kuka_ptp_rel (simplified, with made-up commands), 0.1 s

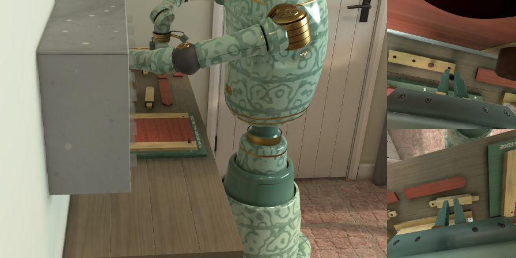R joints 70 70 -83 135 -140 102 43, 326 -274 115, 0 0 -100, 14 99 0, 12. L joints 78 -8 -90 46 85 -81 73, 588 -58 57, 27 -5 -96, -15 -99 1, 12. Torso joints 344. Base. Camera 777 1682 867, -26 -86 -44, -96 27 4

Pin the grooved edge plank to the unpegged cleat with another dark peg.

R: PTP_REL {A1 -0.02, A2 0.09, A3 0.01, A4 0.04, A5 0.03, A6 -0.06, A7 -0.02}
L: PTP_REL {A1 -0.49, A2 1.36, A3 -1.16, A4 6.82, A5 -0.82, A6 -2.07, A7 6.44}
L: GRIP(0.2)
